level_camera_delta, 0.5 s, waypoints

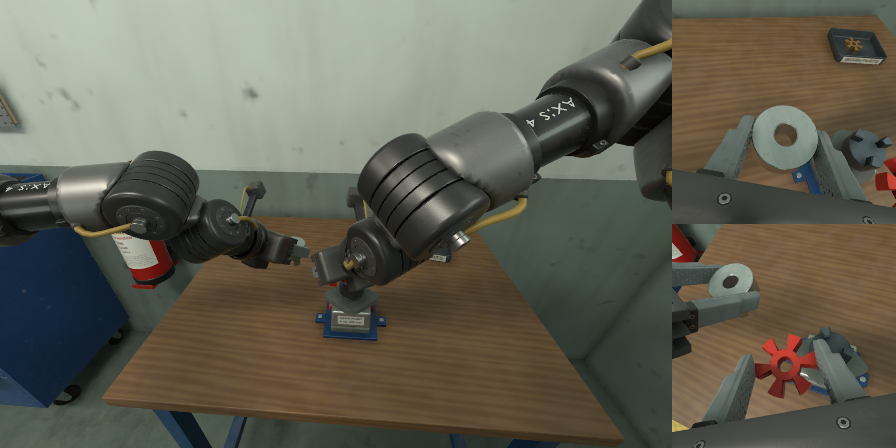R -3 313 367, -30 71 64, 90 0 43, 55. L -93 326 444, 39 63 68, 87 0 -50, 55. Base. Camera 518, 0 52 86, 100 0 0

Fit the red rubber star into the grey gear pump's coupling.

R538535543500499500499 L500499500500500500490 B500500500
